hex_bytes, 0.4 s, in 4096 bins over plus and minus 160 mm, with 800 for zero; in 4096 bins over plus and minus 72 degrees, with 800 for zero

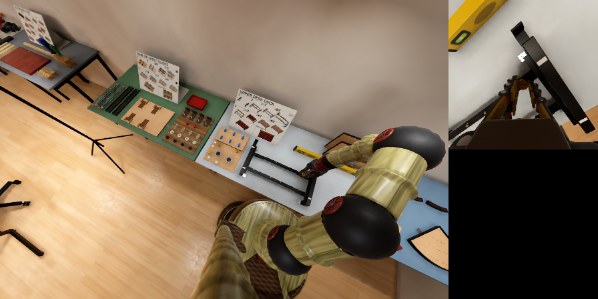R 537 990 251, 1 100 0, 47 0 -88, 23. Base. Camera 1057, 0 92 40, 100 0 0

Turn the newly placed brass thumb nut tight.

7FC8018048027F4DB8FFA800800800
